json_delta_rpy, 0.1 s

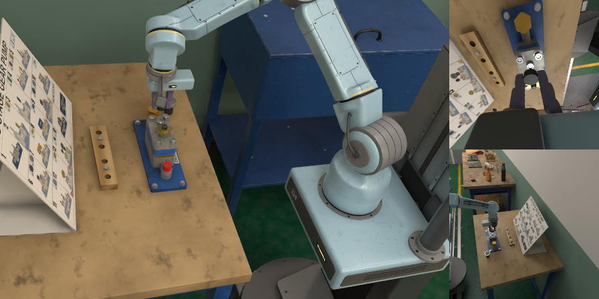R 516 -243 145, 0 0 -100, -100 -1 0, 21. Camera 821 788 1071, -32 -65 -69, -94 28 17

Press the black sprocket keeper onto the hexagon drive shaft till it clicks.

{"arm": {"position": {"x": -0.4, "y": 10.7, "z": 0.6}, "grip": 0.00}}
